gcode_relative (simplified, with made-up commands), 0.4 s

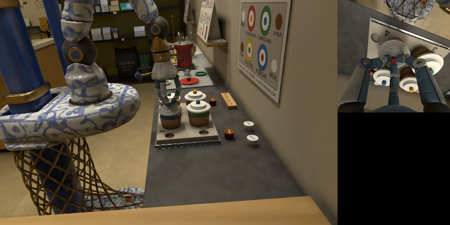R 348 -40 131, 5 -4 -100, 21 98 -3, 13, tips 0 -15 146, 12 7 146, -13 7 146. Base. Camera 369 -808 453, -3 90 -43, 100 -1 -9

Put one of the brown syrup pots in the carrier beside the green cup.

G91 G1 X11.6 Y-3.7 Z19.5 A0.5 B0.9 C0.0 S42.3
M100 (thumb) 0.0 -14.8 0.1
M100 (index) 13.9 8.0 0.3
M100 (middle) -13.0 8.3 0.1
